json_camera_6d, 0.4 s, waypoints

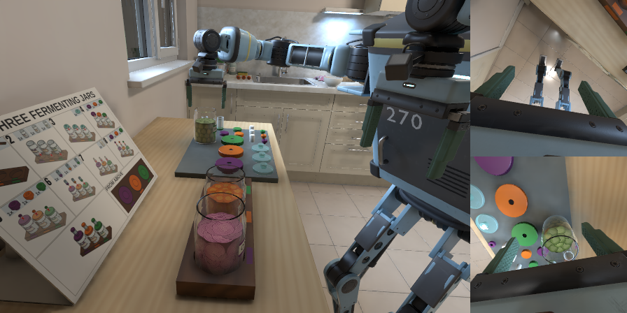R -102 -189 923, -5 91 41, -100 -6 0, 108. L 259 -5 411, -5 91 41, -37 -40 84, 110. Base. Camera 396, 5 -91 -41
{"right": {"position": [-0.102, -0.189, 0.923], "rotation": [-0.024, 0.406, -0.913, -0.998, -0.055, 0.001], "gripper": 0.108}, "left": {"position": [0.259, -0.005, 0.411], "rotation": [-0.927, 0.110, -0.359, -0.372, -0.402, 0.837], "gripper": 0.110}, "base": [0.000, 0.000, 0.000]}

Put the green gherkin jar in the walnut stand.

{"right": {"position": [-0.113, -0.209, 0.975], "rotation": [-0.025, 0.408, -0.913, -0.998, -0.061, 0.000], "gripper": 0.108}, "left": {"position": [0.259, -0.005, 0.410], "rotation": [-0.926, 0.115, -0.361, -0.376, -0.399, 0.837], "gripper": 0.110}, "base": [-0.001, 0.000, 0.000]}
